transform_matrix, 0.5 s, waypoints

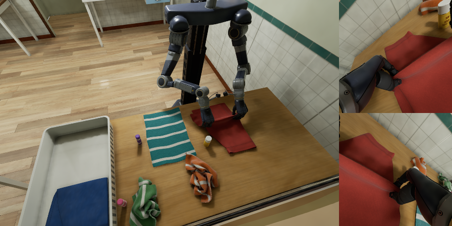R 542 -107 852, 4 5 -100, 100 5 4, 3, tips 16 31 125, 22 50 125, 8 49 126, -13 47 121, -27 49 109. L 529 97 852, 4 -5 -100, -100 -5 -4, 3, tips 16 -32 125, 22 -50 125, 7 -50 126, -13 -48 122, -28 -49 109. Base. Camera 1024 -479 1733, -58 12 -80, 22 97 -1
right matrix: -0.056 0.998 0.038 0.542 0.997 0.053 0.054 -0.107 0.052 0.041 -0.998 0.852; gripper: 0.003; thumb: 0.016 0.031 0.125; index: 0.022 0.050 0.125; middle: 0.008 0.049 0.126; ring: -0.013 0.047 0.121; little: -0.027 0.049 0.109
left matrix: 0.051 -0.998 0.041 0.529 -0.997 -0.053 -0.050 0.097 0.052 -0.038 -0.998 0.852; gripper: 0.003; thumb: 0.016 -0.032 0.125; index: 0.022 -0.050 0.125; middle: 0.007 -0.050 0.126; ring: -0.013 -0.048 0.122; little: -0.028 -0.049 0.109
base: 0.000 0.000 0.000

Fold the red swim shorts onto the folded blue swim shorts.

right matrix: -0.062 0.990 0.130 0.540 0.997 0.055 0.058 -0.107 0.050 0.133 -0.990 0.926; gripper: 0.000; thumb: 0.019 0.065 0.110; index: 0.018 0.031 0.117; middle: 0.005 0.039 0.120; little: -0.027 0.050 0.109
left matrix: 0.046 -0.990 0.131 0.530 -0.998 -0.053 -0.045 0.097 0.052 -0.128 -0.990 0.926; gripper: 0.000; thumb: 0.019 -0.066 0.110; index: 0.019 -0.031 0.116; middle: 0.005 -0.039 0.120; ring: -0.012 -0.047 0.121; little: -0.027 -0.049 0.109
base: 0.000 0.000 -0.001
